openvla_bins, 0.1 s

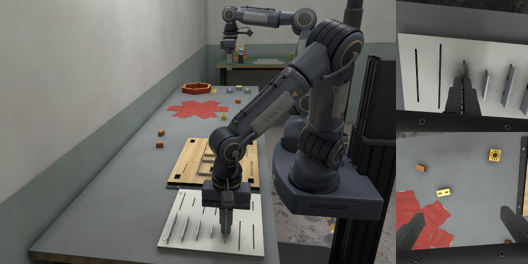R 151 -313 1406, 3 93 37, -17 37 -91, 110. L 69 236 738, 2 93 37, -99 -3 15, 1. Base. Camera 512, -3 -93 -37

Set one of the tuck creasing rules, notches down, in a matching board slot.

128 128 128 128 128 128 255 128 125 127 128 128 128 0 128 128 128
